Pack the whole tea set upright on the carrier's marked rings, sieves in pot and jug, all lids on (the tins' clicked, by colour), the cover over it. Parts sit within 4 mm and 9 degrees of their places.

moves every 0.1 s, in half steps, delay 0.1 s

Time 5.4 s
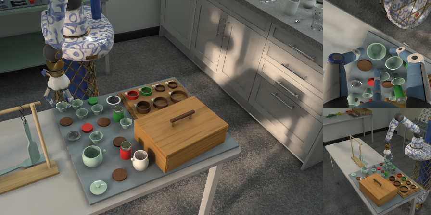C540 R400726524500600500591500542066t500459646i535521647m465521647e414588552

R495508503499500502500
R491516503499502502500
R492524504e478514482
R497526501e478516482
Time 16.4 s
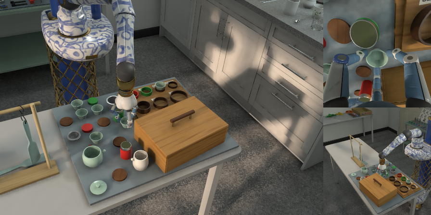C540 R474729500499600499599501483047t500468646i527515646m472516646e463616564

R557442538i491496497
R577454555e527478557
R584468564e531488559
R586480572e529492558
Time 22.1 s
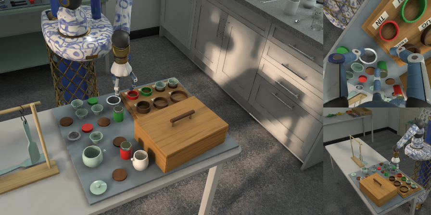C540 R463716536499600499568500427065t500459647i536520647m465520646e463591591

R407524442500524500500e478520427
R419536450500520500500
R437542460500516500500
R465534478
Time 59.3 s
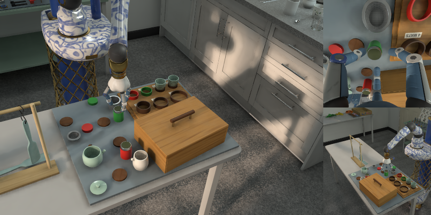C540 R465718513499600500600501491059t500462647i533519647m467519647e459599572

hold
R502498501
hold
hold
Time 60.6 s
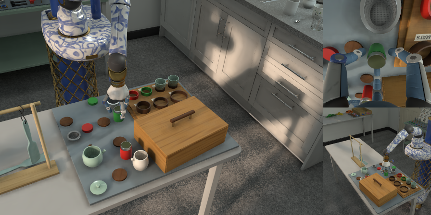C540 R465728512499600499600501491059t500462647i533519647m467519647e460605568

Rt500505500i496497500m505497500
hold
Rt500505500i496497500m505497500
Rt500505500i496497500m505497500
Rt500505500i496497500m505497500
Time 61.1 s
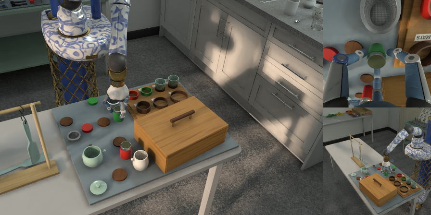C540 R465728512499600499600501491050t500467647i529517647m472516647e460604568

Rt500506500i496498500m505497500
Rt500501500i498499500m505497500
Rt500503498i496498498m505498498
Rt500508497i490494496m510495496
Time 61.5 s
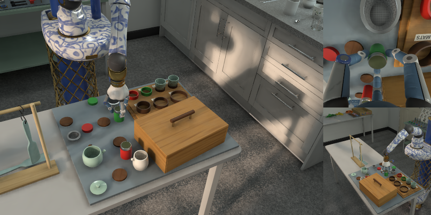C540 R465728512499600499600501491042t500470647i527515647m476514648e460604568

Rt500512496i485492494m514492493
R499488502i485492494
R501468504
R512450521
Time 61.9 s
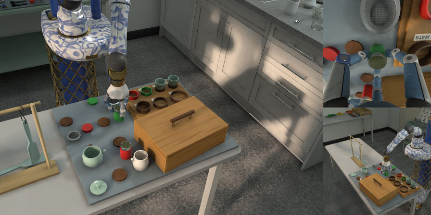C540 R465725513499600499600501491040t500472646i526514646m477513646e460602569

R532444549e510458560
R549450575e517458577
R557464588e516464579
R560478593e515472576
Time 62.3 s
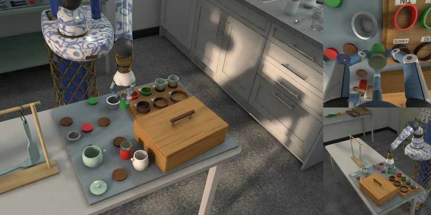C540 R472715524500600499600500491040t500472646i526515646m477513646e461596579

R561488596e515482575
R563494597e517488571
R564498595e515494568
R556506586e514500559
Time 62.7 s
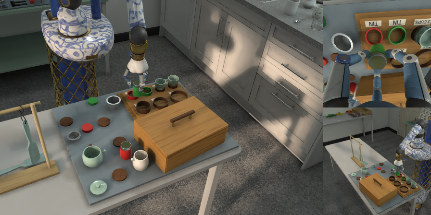C540 R487713546499600499600500491040t500472646i526515646m477513646e465591599

R545514569
R529516545
R513512519
hold
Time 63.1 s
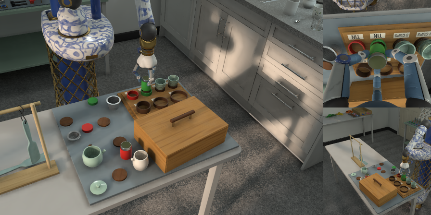C540 R494716557499600499600501491040t500472646i526515646m477513646e467592605

R500500500
hold
R500500500
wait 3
R500502500
R500506500
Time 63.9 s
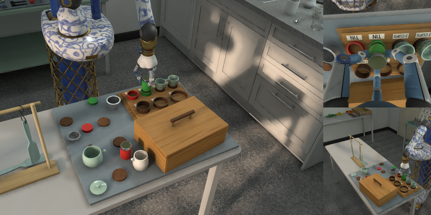C540 R494716557500600499600500491040t500472646i526515646m477513646e468592605

R499510497
R499510497
R498510499
R500512500
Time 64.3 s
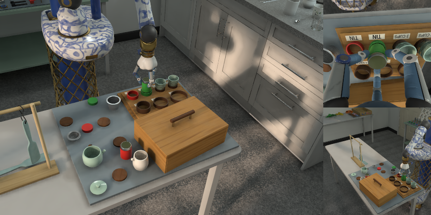C540 R494718557500600499600500491040t500472646i526515646m477513646e468593604

R500512500
R500510500
R500510500
R500510500
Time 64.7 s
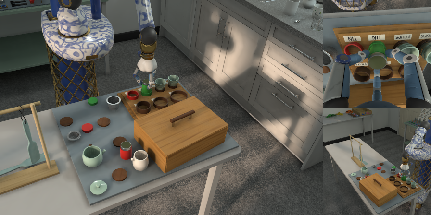C540 R494721557499600499600500491040t500472646i526515646m477513646e469595603

R498510499
R498506499
hold
hold
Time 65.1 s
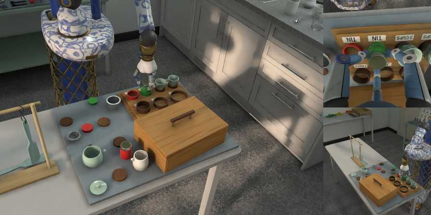C540 R494723556500600499600500491040t500472646i526515646m477513646e470596603

R500502500t500506498i493496497m507496497
R500504500t500501500i499500500m501500500
Rt500499500i501500500m499500500
Rt500498500i501501500m499501500
R500500500t500498500i502501500m498501500
R499492502t500497500i502501500m498501500
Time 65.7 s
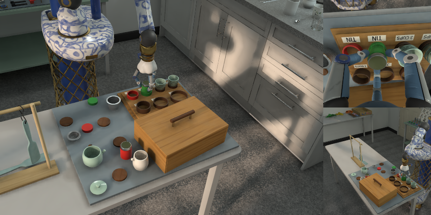C540 R494723556499600499600500491044t500470647i527515646m475514647e470596602

R499472502t500496500i503502500m497502500
R500452500t500497500i501501500m496502500
R500444500m497502500e482470523
R500446500e484474522
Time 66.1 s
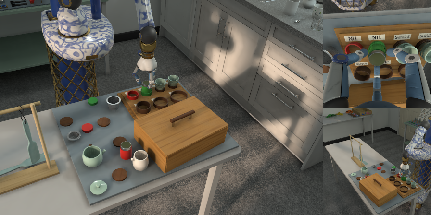C540 R494718557500600499600500491051t500466647i530517646m472516647e468593604

R500466500
R500488500
hold
hold
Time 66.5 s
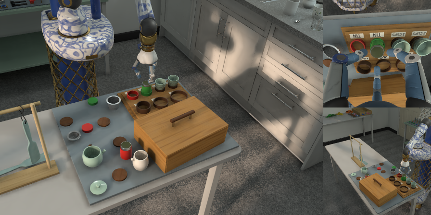C540 R494710557500600499600500491052t500466647i530517646m470517647e465589607

hold
Rt500497501i502501501m498501501
Rt500486503i512507503m488507503
Rt500472504i527515504m474515504
Rt500461500i535520500m465520500
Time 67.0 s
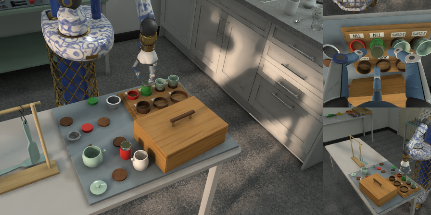C540 R494710557500600499600500491060t500461648i533519648m467519648e466589607

Rt500470497i529517496m471517496
Rt500480496i517510496
hold
Rm497502499
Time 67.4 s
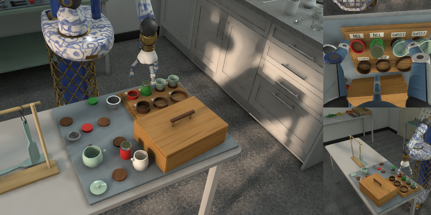C540 R494711557500600499600500491141t500422648i568539647m432539648e466589607

hold
hold
R496492482t500507500i495497500m505497500
R490486461t500512500i490495500m510494500
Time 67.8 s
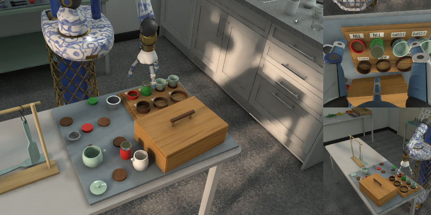C540 R494711557500600499600500491142t500418647i571541647m429541647e466589607

R485490444t500511500i490495500m510494500
R479498436t500509499i491495499m509495499
R476504431t500506500i491495500m509495500
R472508432t500505500i491494500m510494500
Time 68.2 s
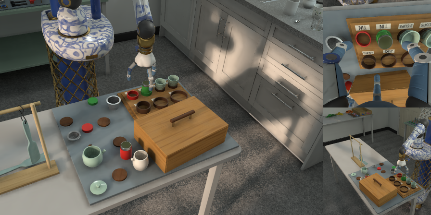C540 R491709546500600499600500491121t500431647i559535647m441534647e465590600

R469510435t500505500i490494500m510494500
R466512438t500507500i490494500m510494500e499518458
R461512441t500508500i490494500m510494500
R458514442t500508500i490494500m510494499
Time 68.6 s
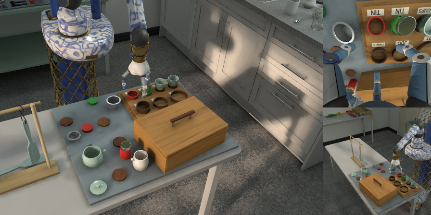C540 R483711531499600500600501491095t500440647i546527647m454527647e464594588

R455514445t500508500i490494496m510494495
R450516448t500508500i493496495m504498499
R449518452t500509500i496497495m505497495
R445518455t500510496i498499496e486514460
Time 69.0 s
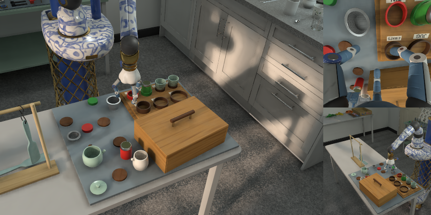C540 R475714521499600500600501491073t500449647i536520644m464521644e462596580

R442518460t500504498i499499500m501499500e485512463
R439518463t500504500i494497498m505497498
R438520465t500502498i500500499m500500499
R439520469t500503500i499500500m501500500
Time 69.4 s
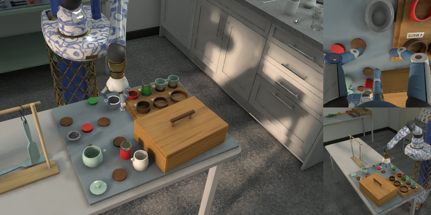C540 R463718512499600500600501491063t500457645i533519641m467519642e458599571

R439524474t500506498i496498499m504498499
R444532477t500510498i490494497m510494497
R466548487t500510497i489494496m511494496
R487558496t500496498i506503501m495503500e504540476
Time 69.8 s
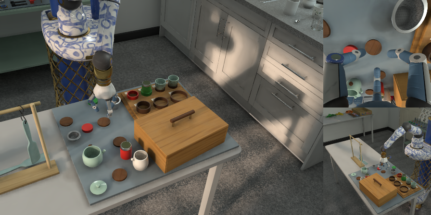C540 R450724506499600500600501491050t500464643i528516639m472516640e453601563

R499548502t500494498
R500528500
R500512500
Rt500500499
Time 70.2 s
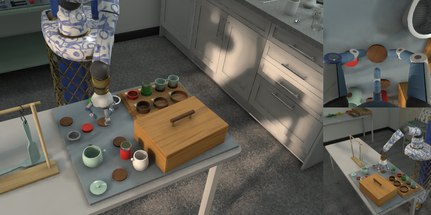C540 R448734506499600500600501491058t500462640i532518640m469518640e453608559

hold
R500498500
Rt500499500
Rt500499501
hold
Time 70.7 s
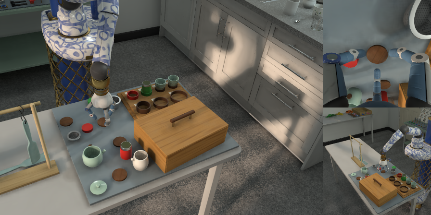C540 R448734506499600500600501491060t500462640i533519640m467519640e453608558

hold
R500516500
R500532500
R501528498
R500512500
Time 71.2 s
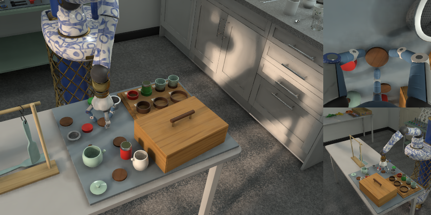C540 R448738506499600500600501491060t500462640i533519640m467519640e453610557

hold
R500504500
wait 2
Rt500504496i495498494m504498494
Rt500505494
Ri496498494m504498494
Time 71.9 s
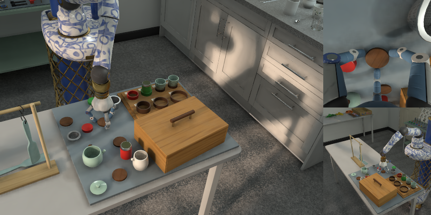C540 R448739506499600500600501491058t500462639i532518639m468518638e453611557

R500500500t500501499i501500500m500500499
Rt500499504i498498500m502498500
Rt500501504i495497500m504497500
R500498500t500502502
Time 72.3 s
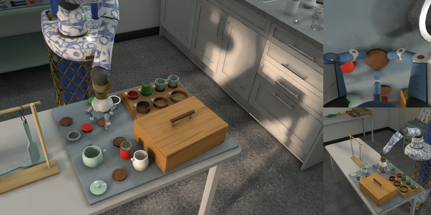C540 R448739506499600500600501491051t500465636i529517635m471517634e453612556

R500498500t500505497i495497497m505497497
R500498500
R500496500t500506496m506497496
R500494500i495497497m507496496
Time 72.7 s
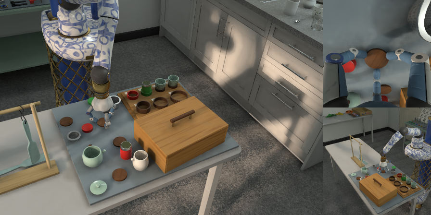C540 R448739506499600500600501491048t500467637i527515634m472516634e453611557

Rt500505498i494496497m508496496
R500494500i493496497
R500492500
R506484502
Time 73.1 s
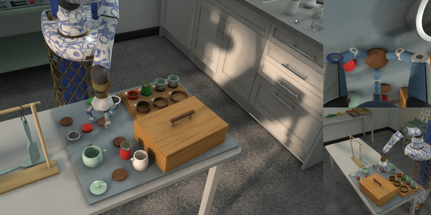C540 R448738506499600500600501491048t500466636i528515633m473516633e453610557

R515472507
R536462518
R565460532
R589464542e543484561
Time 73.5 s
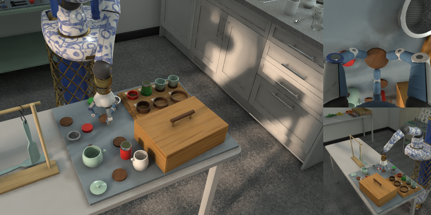C540 R452732507499600499600501491048t500466636i528515633m473516633e454606561

R601468546e548490566
R600474548e543496562
R600478548t500507497i493497497m507495497e538502559
R597486545e534508551
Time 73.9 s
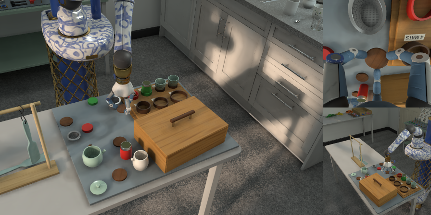C540 R472725516499600499600501491048t500466636i528515633m473516633e463604574

R587494541e531514542
R564502529
R535508516
R511510504
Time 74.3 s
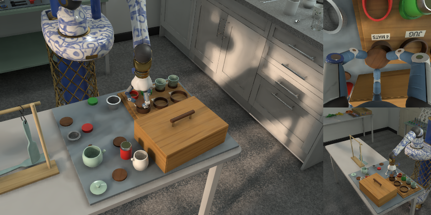C540 R490724525499600499600501491048t500467636i527515633m472516633e470606583

hold
hold
Ri494497498
hold
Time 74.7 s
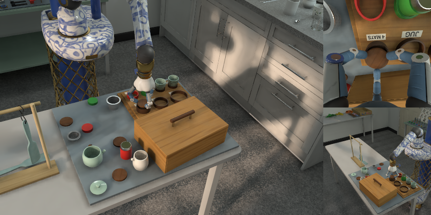C540 R492725525499600499600501491048t500467636i527515633m472516633e471608583

hold
R500502500501500503500
R500506500503500505500
R502510501502500507500
R502512501502500507500
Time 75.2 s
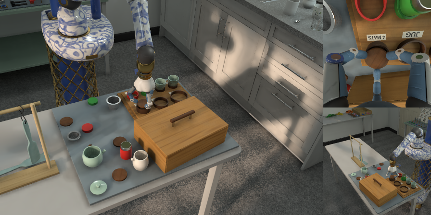C540 R492726525498600500600502492048t500467636i527515634m472516633e471609583

R501512503
R500508500
R500504500
R500502500
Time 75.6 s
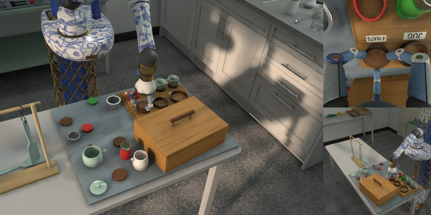C540 R492728526495600501599506492048t500467636i527515634m472516633e472612583

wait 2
Rt500504498i497498499m504497498
R500502500t500501500i499500500m501500500
Rt500499501i501500501m499500501
Ri502501503m498501503
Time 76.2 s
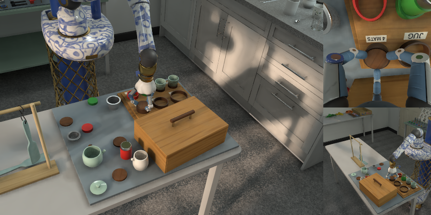C540 R492728526495600501599505492048t500467636i527515634m472516633e472612583

Rt500497503i503501504m497501504
Rt500495505i503502505m496502505
R497500501i505503506m494503506
R497498501t500494503i507504506m493504506
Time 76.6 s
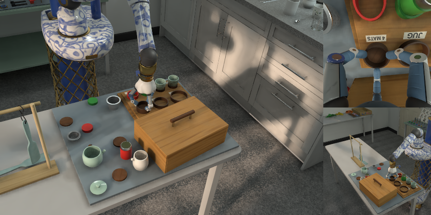C540 R492728526495600501600505492049t500465639i527515637m471516637e472611583

R496482501t500496501i507505505
R489466494500498500500i508505504m493503504
R462456475500490500500i503502500m497501501
R432456452501480498500i500500498m501500499e468464470
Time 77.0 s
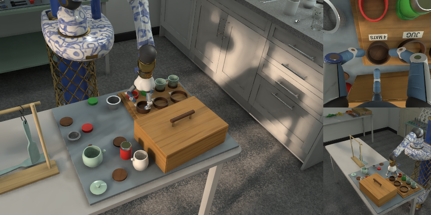C540 R490723525495600501600505493062t500462641i534520642m465520642e471608583

R421466432501474498500
R424478418501470498500
R436488407501466498500
R448498401499466497500
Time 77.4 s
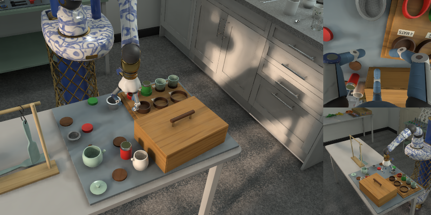C540 R475717510496600501599504513061t500461640i533519640m467519641e463603574

R464510393499466497500
R481524393499466497500e468568424
R494544397499468497500e473592428
R504562411499472497500
